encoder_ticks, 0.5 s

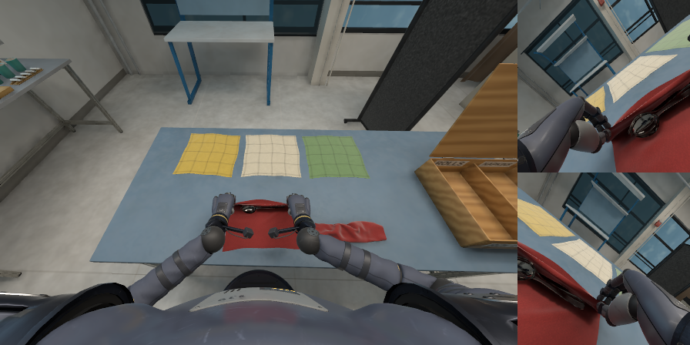R joints 6 38 -61 116 -37 -64 81, 426 -129 62, 40 1 -92, 92 1 40, 0, tips 16 43 122, 21 57 125, 4 55 124, -12 52 122, -28 54 109. L joints -7 27 -44 115 -37 -53 64, 430 110 62, 40 -2 -92, -92 5 -40, 0, tips 16 -43 123, 21 -56 125, 4 -56 124, -12 -52 122, -27 -53 110. Torso joints 834. Base. Head 0 54. Camera 123 0 716, 58 0 -81, 0 -100 0
2121,2486,1349,3369,1633,1322,2974,0,16,43,122,21,57,125,4,55,124,-12,52,122,-28,54,109,1972,2358,1548,3357,1625,1444,2775,0,16,-43,123,21,-56,125,4,-56,124,-12,-52,122,-27,-53,110,834,0,0,2048,2048,2666

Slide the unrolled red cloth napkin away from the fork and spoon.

2067,2485,1335,3350,1512,1336,3043,1,16,48,120,21,52,123,4,55,123,-12,52,122,-28,55,109,1908,2350,1552,3339,1492,1491,2858,0,16,-48,121,21,-51,123,4,-55,124,-12,-52,122,-27,-53,110,834,0,0,2048,2047,2666
